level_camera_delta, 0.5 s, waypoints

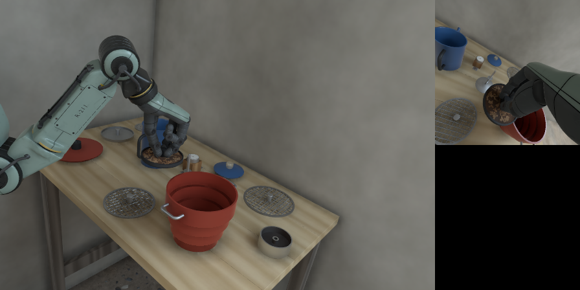R -80 393 752, -1 100 0, 81 0 58, 2, tips 19 45 149, 32 67 151, 8 65 149, -14 52 67. Base. Camera 589, 6 43 90, 99 -14 0

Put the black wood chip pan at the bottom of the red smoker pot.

R610506425500557499498t503512496i498491497m500496498r500499500
